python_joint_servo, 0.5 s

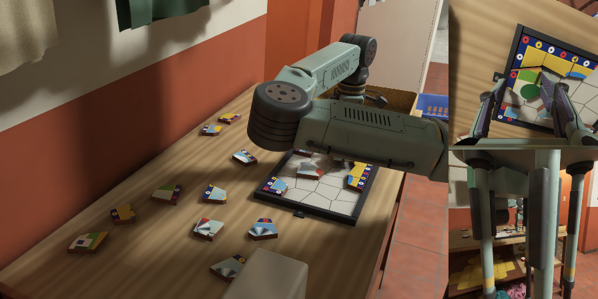R joints 5 97 79 128 78 94 58, 358 -348 49, 0 0 -100, 20 98 0, 62. Torso joints 553. Base. Camera 703 617 560, -4 -88 -47, -100 5 0
arm.servo_j([0.081, 1.697, 1.385, 2.226, 1.359, 1.639, 1.012])
arm.gripper.move(0.062)
torso.move(0.553)
base.move(0.000, 0.000, 0.000)

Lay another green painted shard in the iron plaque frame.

arm.servo_j([0.079, 1.682, 1.415, 2.235, 1.387, 1.624, 1.010])
arm.gripper.move(0.057)
